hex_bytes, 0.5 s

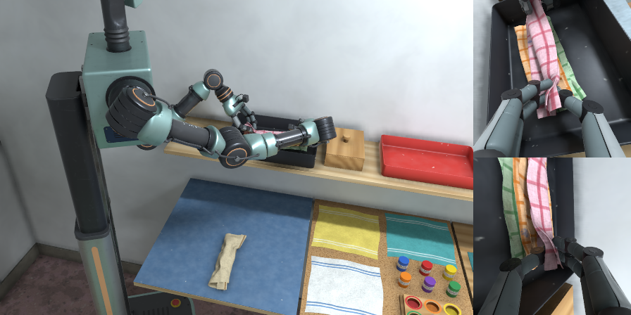R 252 802 1342, -16 55 82, 11 -81 57, 0, tips 0 -8 144, 12 8 146, -12 8 146. L 71 812 1383, 61 78 -14, -47 20 -86, 0, tips 0 6 144, 12 -7 146, -12 -8 146. Base. Camera 1975, 1 56 83, 100 -2 0

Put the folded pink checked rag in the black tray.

8187777CA82A7DC836FFF8008008008008008008008008007FB85E83675482B89FFF3800800800800800800800800800800800800
